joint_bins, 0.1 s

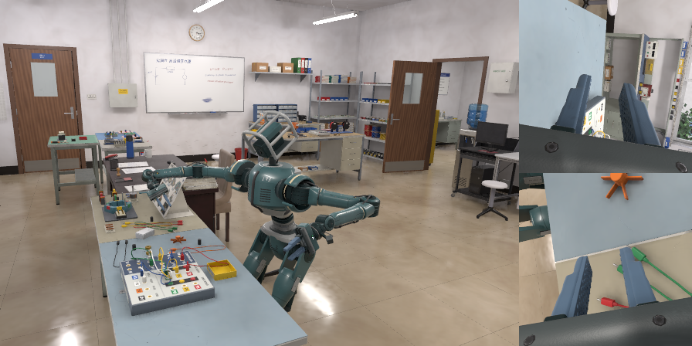R joints 74 76 -74 65 -58 109 -76, 384 -480 148, -22 61 -76, 89 -20 -42, 30. L joints 95 122 -98 126 -107 20 -92, 398 502 233, 93 1 -35, 34 -25 90, 30. Torso joints 357. Base. Camera 1350 1415 846, -64 -73 -23, -76 65 2

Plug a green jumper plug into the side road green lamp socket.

124 127 128 126 127 127 105 69 128 128 128 128 128 128 128 69 128 128 128 128
